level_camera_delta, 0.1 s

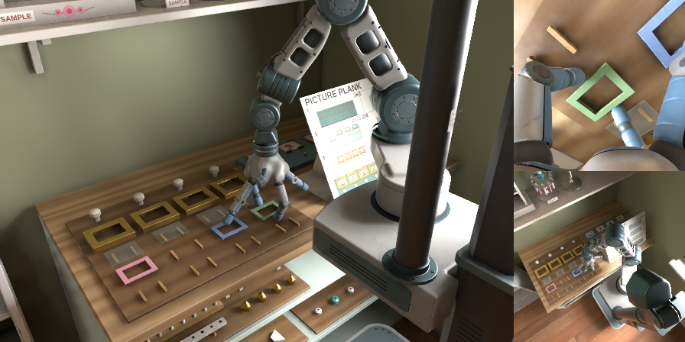R 7 619 938, 0 100 0, -59 1 81, 58, tips 0 -39 157, 124 0 138, 0 38 157, -124 0 138. Base. Camera 645, -2 48 88, 100 4 0

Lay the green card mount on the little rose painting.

R500500500500500500493t500505500i500500500m500495500r500500500 B500500500
